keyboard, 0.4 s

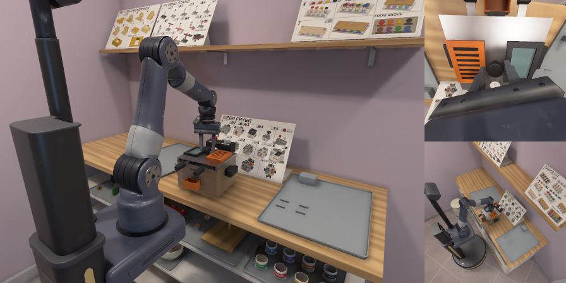R -21 377 1058, 0 100 0, -97 0 22, 41. Base. Camera 563, 0 31 95, 100 0 0

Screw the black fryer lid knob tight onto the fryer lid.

> q11
